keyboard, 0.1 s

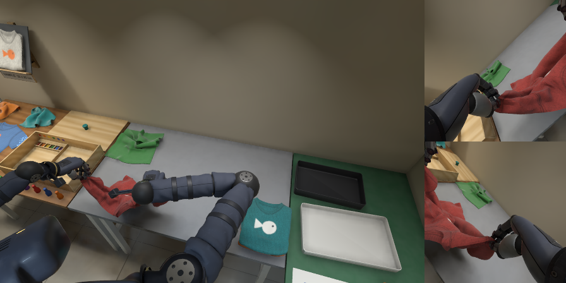R -244 818 530, -1 99 14, -9 -14 99, 0, tips 16 43 123, 21 57 126, 4 53 125, -13 48 122, -28 50 109. L -537 817 592, 6 99 12, -45 13 -88, 0, tips 16 -44 122, 21 -57 126, 4 -53 124, -13 -49 121, -28 -51 109. Base. Camera 1020, -1 72 69, 100 2 0

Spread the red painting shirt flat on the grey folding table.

R> d1 r1 L> d1 r1
